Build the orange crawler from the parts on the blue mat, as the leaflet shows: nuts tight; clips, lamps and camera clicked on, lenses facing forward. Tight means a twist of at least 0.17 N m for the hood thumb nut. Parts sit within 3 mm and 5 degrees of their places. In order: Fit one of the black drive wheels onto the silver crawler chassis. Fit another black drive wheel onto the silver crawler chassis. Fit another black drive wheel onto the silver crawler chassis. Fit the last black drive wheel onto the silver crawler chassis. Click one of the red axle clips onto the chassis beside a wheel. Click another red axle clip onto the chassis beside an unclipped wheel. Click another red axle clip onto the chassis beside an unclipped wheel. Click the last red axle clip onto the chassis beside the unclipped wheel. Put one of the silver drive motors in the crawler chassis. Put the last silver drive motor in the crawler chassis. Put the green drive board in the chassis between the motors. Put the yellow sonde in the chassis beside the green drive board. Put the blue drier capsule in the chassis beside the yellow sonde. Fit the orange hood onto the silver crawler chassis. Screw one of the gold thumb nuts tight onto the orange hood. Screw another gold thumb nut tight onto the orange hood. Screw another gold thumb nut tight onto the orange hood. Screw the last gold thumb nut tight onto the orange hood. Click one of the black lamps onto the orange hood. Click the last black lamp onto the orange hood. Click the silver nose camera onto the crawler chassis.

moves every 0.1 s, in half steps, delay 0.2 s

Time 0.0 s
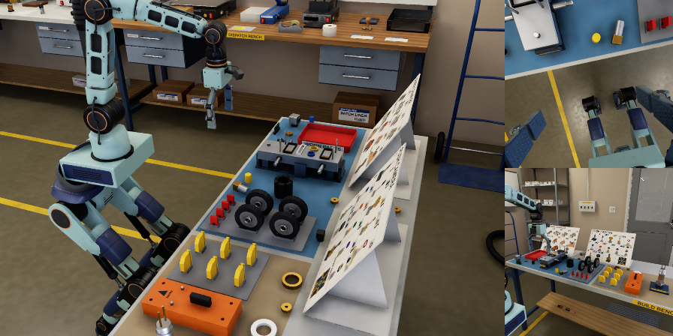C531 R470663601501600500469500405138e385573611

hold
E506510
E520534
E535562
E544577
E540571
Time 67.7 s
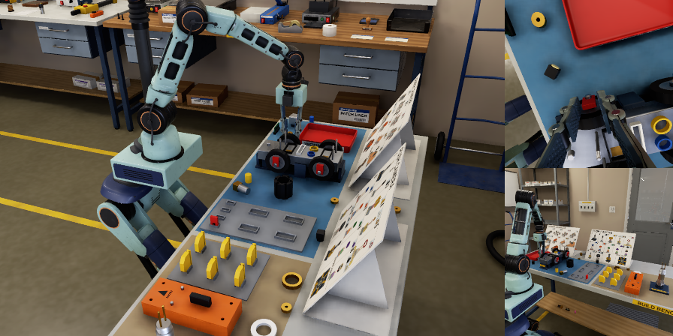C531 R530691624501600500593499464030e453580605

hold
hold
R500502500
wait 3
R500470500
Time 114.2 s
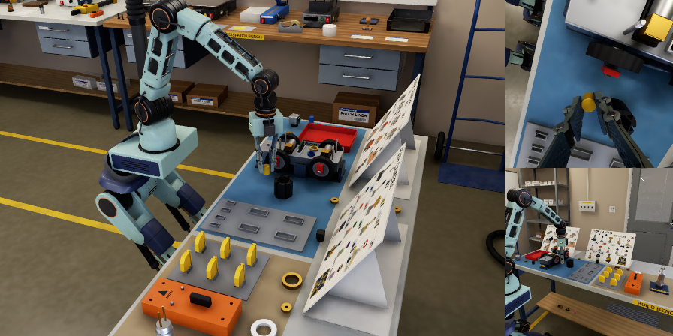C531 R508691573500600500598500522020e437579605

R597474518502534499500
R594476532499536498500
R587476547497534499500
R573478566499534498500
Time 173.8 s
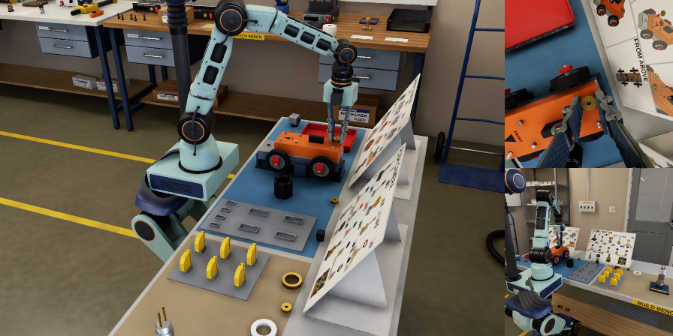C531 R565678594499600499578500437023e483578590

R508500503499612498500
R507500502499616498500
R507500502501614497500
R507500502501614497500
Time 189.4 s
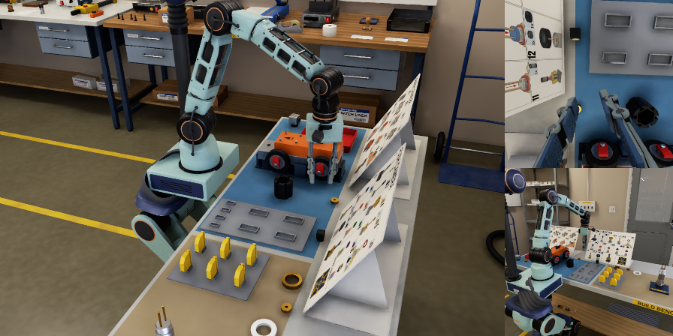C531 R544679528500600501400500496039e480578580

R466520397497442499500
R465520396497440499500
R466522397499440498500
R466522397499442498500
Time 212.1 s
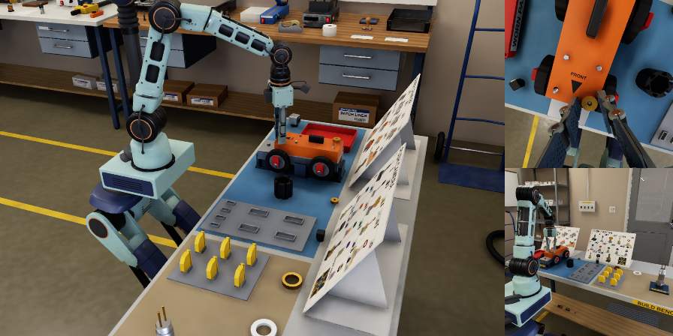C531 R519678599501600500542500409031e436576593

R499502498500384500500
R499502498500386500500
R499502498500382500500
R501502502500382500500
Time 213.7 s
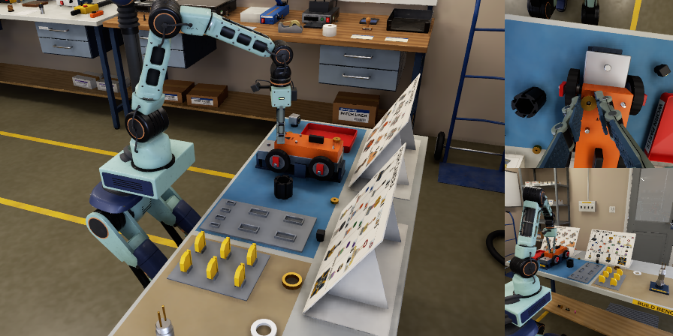C531 R519679598501600500499500600023e437577585

hold
R500502500500550500500
R498502501500598500500
R498502501500618500500
R498502501500618500500
R499502503500620500500
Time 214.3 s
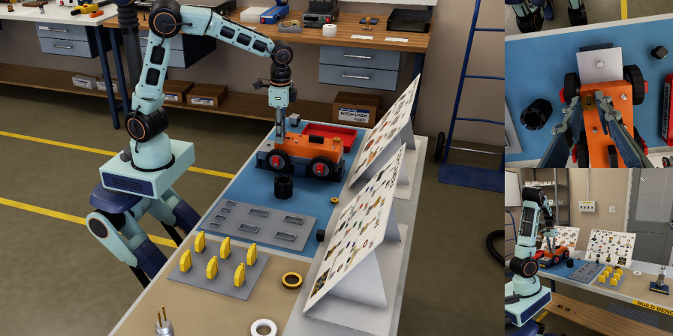C531 R519679598501600500543500590023e437577587

R501502502500620500500
R501502502500620500500
R501502502500618500500
R501502502500618500500
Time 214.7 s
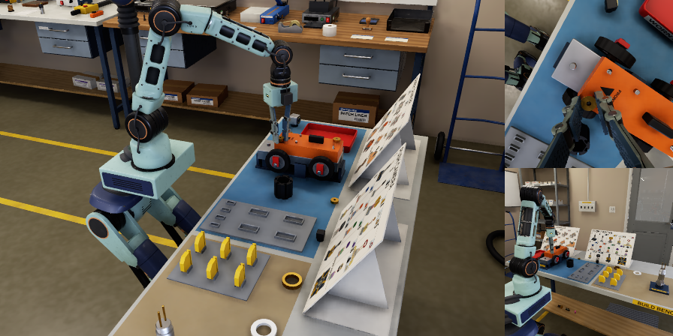C531 R519679598501600500597499524023e437576589

R501502502500620500500
R501504502500620500500
R501504502500620500500
R501504502500618500500
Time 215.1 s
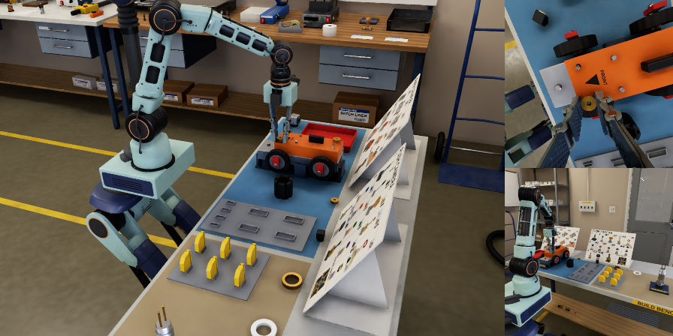C531 R519679598500600500581500441023e437576591

R501504502499616498500
R501504502499618498500
R501504502500620500500
R501504502500618500500
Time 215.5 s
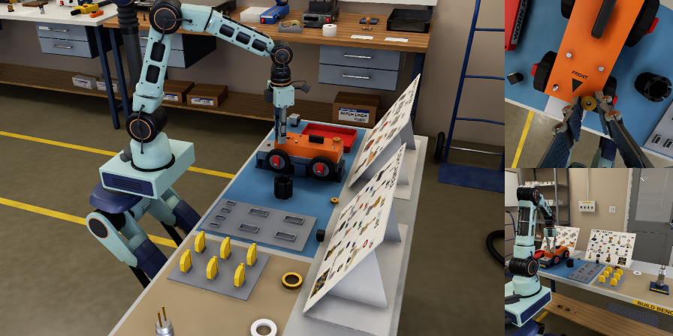C531 R519679598501600500507500400023e437576593

R501504502500618500500
R501504502500618500500
R501504502500618500500
R501504502500618500500
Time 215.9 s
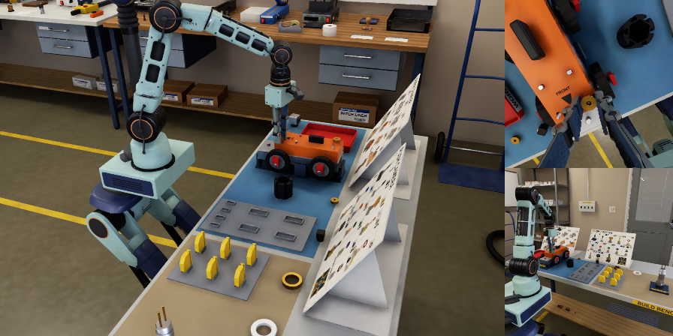C531 R519679598500600500435500424023e437576594

R500504500500618500500
R500504500500618500500
R500504500500618500500
R500504500500618500500
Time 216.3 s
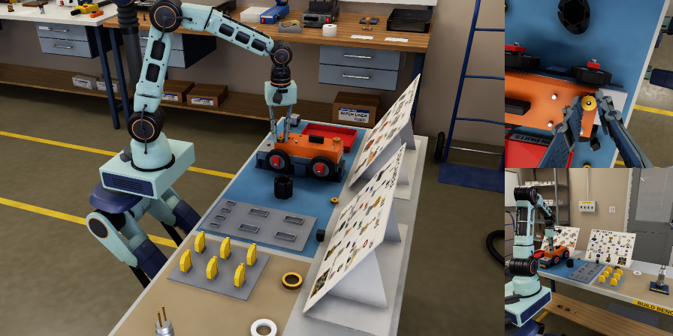C531 R519679598500600500401500511023e437576596

R500506500500618500500
R498506501500620500500
R498506501500612500500
R498506501500572500500
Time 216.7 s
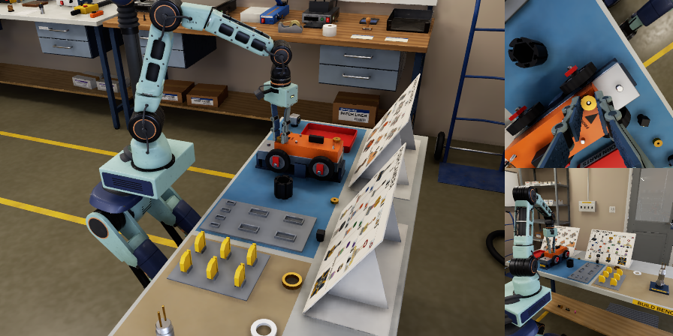C531 R519679598501600500445500583023e437576598

hold
hold
hold
R499506503501502502510
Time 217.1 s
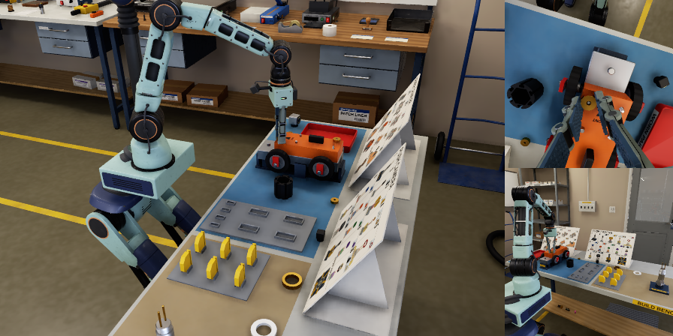C531 R519679598501600500484500599023e437576598

R499506503501502502508
R499506503500500500500
hold
R500506500500476500500
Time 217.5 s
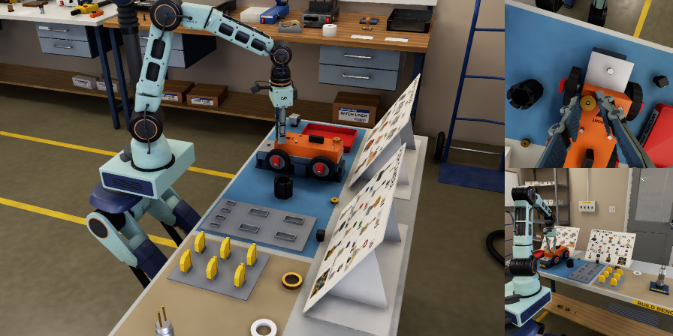C531 R519678599501600500484500599030e437576598

R500506500500432500500
R500506500500400500500
R499506498498390501500
R500506500498390501500
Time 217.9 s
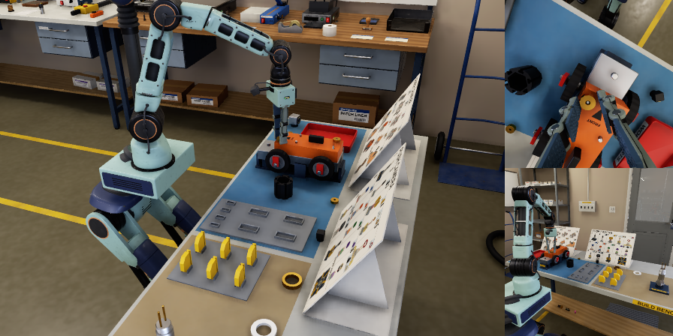C531 R519678599501600500445500583031e436576597

R500506500498390501500
R499506498500388500500
R499506498501388502500
R502506495498390501500
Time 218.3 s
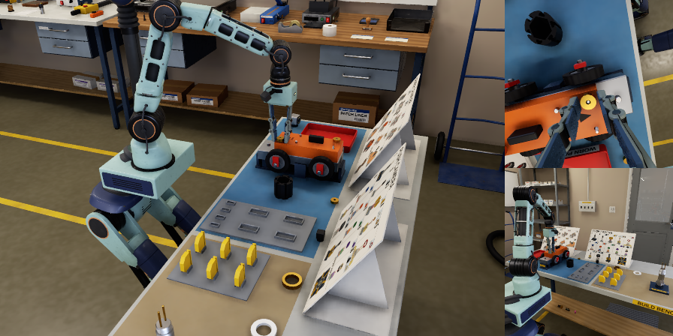C531 R519678599501600500401501516031e436576596

R500506500498392501500
R499506503500416500469
R499506503500458500500
hold
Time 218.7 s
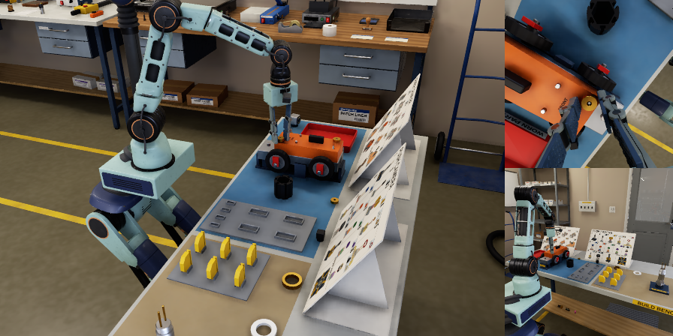C531 R519678598501600500414501450031e437576595

hold
hold
hold
hold
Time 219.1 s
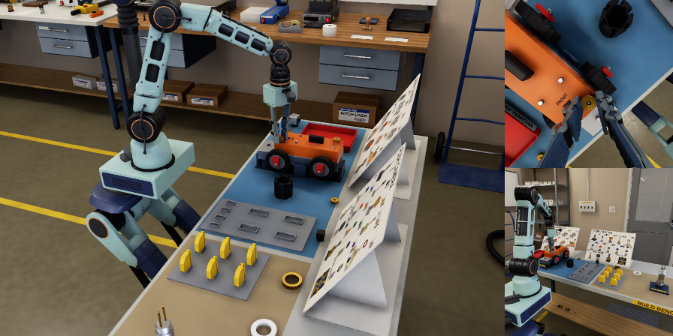C531 R519679598501600500420501440023e437576595

hold
R501506502500538500500
R501506502500576500500
R501506502500590500500
R500506500502592499500
R500506500502592499500
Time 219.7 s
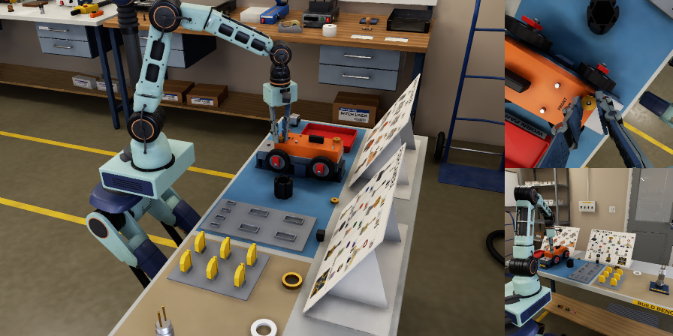C531 R519679598501600499404501471023e437576596

R500506500500594500500
R501506502500594500500
R501506502500588500500
R500506500500556500500
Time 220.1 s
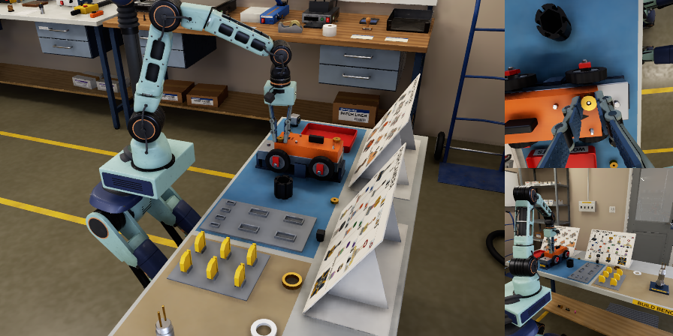C531 R519679598501600500404501529023e437576596

R501506502500524500500
hold
hold
R501506502500504500510
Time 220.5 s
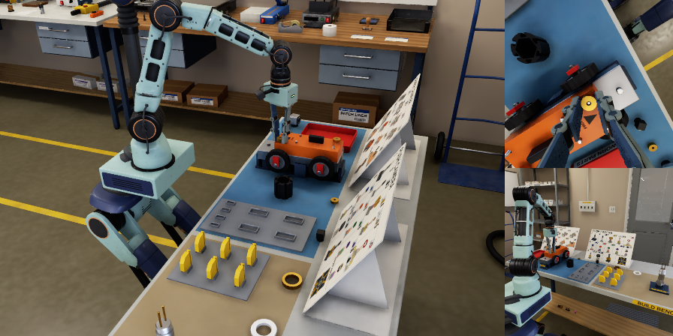C531 R519679598501600500423501564024e437576597

R501506502500504500507
hold
hold
hold
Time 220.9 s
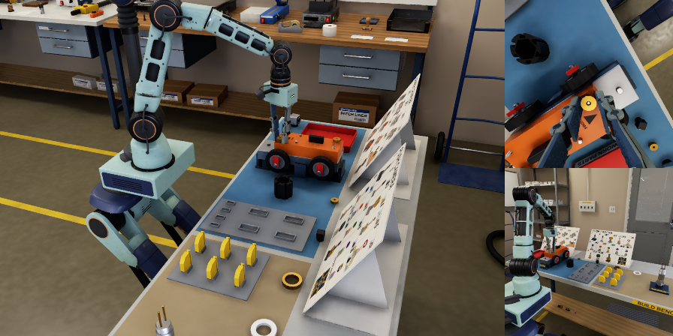C531 R519679598501600500424501565030e437576597

hold
R501476504500498500500
R503454514500488500503
R510462548500456500500
R518490583500422500505
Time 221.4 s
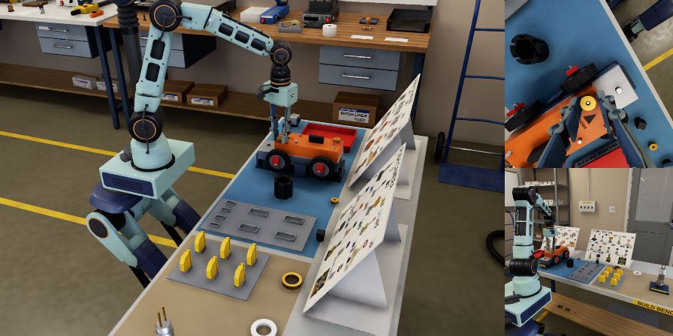C531 R519675599501600500423501564031e435576597

R522514599500408500500
R519526596500408500500
R519536596501408502500
R521542595503410501503
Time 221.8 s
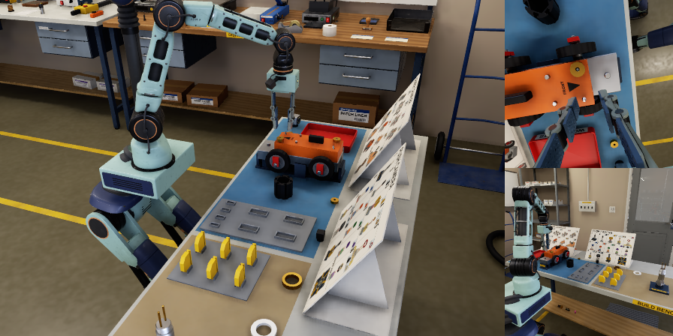C531 R523674616500600500401500512036e441578600

R519546590502412499500
R519548590502412499500
R520548589502416499500
R520550587502416499500
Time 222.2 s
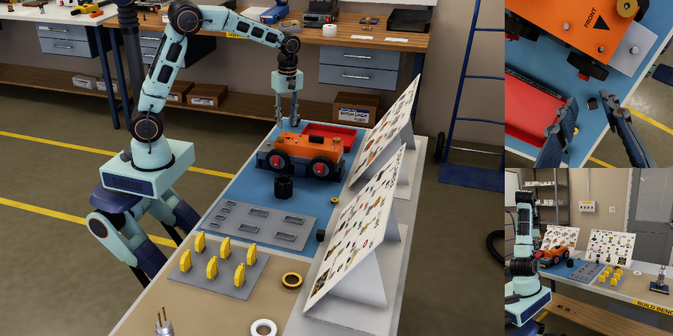C531 R526684637499600500416499446039e452583605

R517548586502416499500
R516546584502420499500
R515538569502432499500
R512528551501450497500e532530511
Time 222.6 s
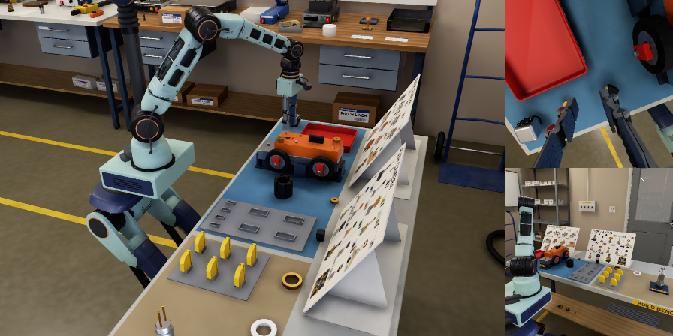C531 R530694656499600499464499407039e464592611

R506514526501476497500e516516502
R502506506502492499500
R500500500
hold
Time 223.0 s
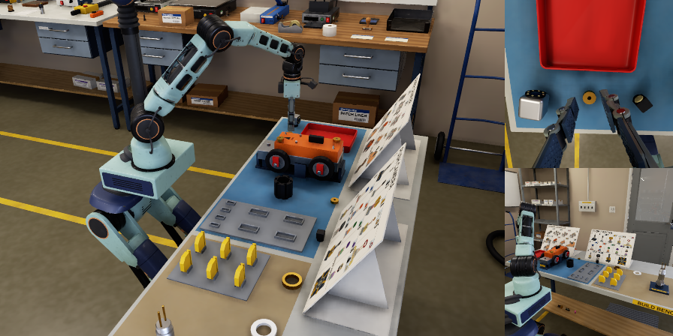C531 R532699665500600499494499400039e469596613

hold
hold
R501496497500502500500
R502494495
R503494497
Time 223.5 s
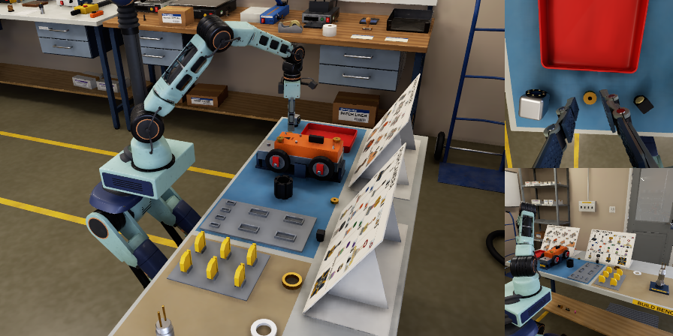C531 R532699665500600500494500400039e469596613

R502498499
hold
hold
hold
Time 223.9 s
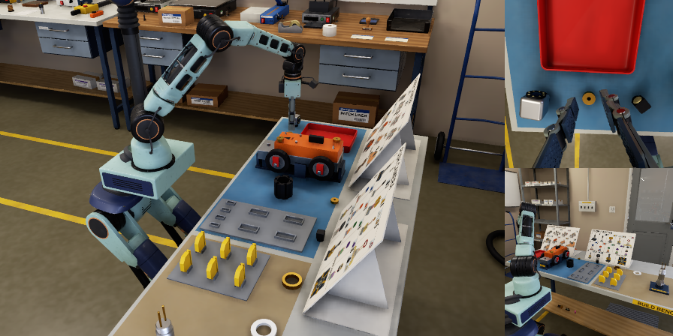C531 R532698664500600500493500400039e468596613

hold
hold
hold
R500502500
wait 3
R500500500499500498500
hold
R500498500
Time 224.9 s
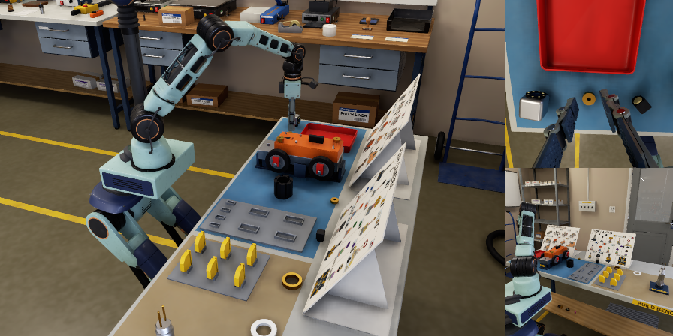C531 R532699664500600500493500400039e468596613

hold
hold
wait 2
R500502500501498502500
hold
